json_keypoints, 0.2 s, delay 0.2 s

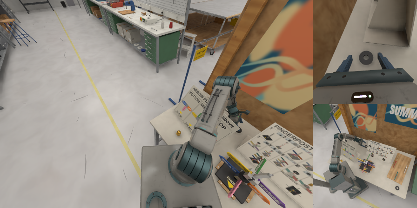R 332 -549 55, -49 -52 -70, -73 69 0, 78. Base. Camera -2 146 833, 60 -3 -80, -6 -100 0
{"arm": {"points": [391.5, -486.2, 138.6, 367.7, -582.3, 54.9, 296.5, -515.2, 55.3]}, "base": [0.0, 0.0, 0.000]}

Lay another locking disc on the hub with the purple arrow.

{"arm": {"points": [388.9, -487.8, 133.6, 365.5, -584.0, 50.0, 294.1, -517.2, 50.3]}}
